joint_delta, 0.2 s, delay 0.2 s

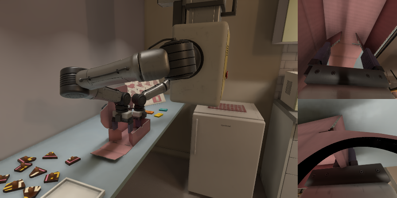R joints 51 47 -86 109 56 -76 64, 413 -217 890, 0 0 -100, 3 -100 0, 9. L joints 78 14 -112 103 72 -69 7, 404 -7 946, 0 0 -100, -100 -3 0, 85. Torso joints 633. Base. Camera -111 760 1347, 41 -88 -24, -91 -42 0

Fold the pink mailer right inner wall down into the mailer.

R487490494477492521493504 L521515507531514489522460 T499 B500500500
